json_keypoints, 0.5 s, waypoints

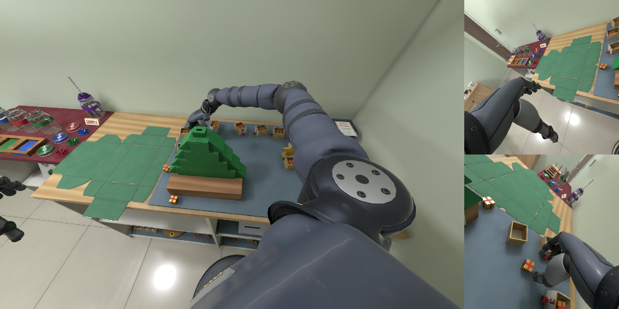R 668 -324 86, 1 -1 -100, 78 63 1, 25, tips 15 19 124, 15 74 125, 7 44 74, -10 40 66, -22 39 60. L 459 179 332, 0 0 -100, -100 0 0, 96, tips 15 12 123, 21 -106 124, 4 -106 125, -13 -107 122, -28 -104 102. Base. Head -42 50. Camera 107 -53 619, 48 -43 -77, -67 -74 0
{"right": {"points": [666.1, -323.1, 205.9, 650.3, -337.9, 85.8, 685.3, -309.8, 86.1], "thumb": [14.7, 19.2, 124.0], "index": [15.4, 74.4, 125.2], "middle": [6.6, 43.9, 73.8], "ring": [-10.1, 40.3, 65.9], "little": [-21.6, 38.8, 59.5]}, "left": {"points": [459.5, 179.2, 452.1, 401.4, 179.0, 332.2, 517.4, 179.2, 332.1], "thumb": [15.1, 12.0, 123.1], "index": [21.1, -105.7, 124.2], "middle": [4.0, -106.2, 125.3], "ring": [-12.5, -106.9, 121.5], "little": [-28.1, -104.4, 102.2]}, "base": [0.0, 0.0, 0.000], "head": [-0.730, 0.871]}

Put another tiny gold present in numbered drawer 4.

{"right": {"points": [664.8, -324.3, 203.7, 647.9, -338.3, 83.6, 683.3, -310.5, 83.8], "thumb": [14.8, 19.0, 124.0], "index": [15.3, 74.6, 125.2], "middle": [6.6, 43.9, 73.9], "ring": [-10.2, 40.3, 66.0], "little": [-21.4, 38.8, 59.6]}, "left": {"points": [459.8, 179.9, 451.9, 401.7, 179.8, 332.0, 517.7, 179.9, 331.9]}}
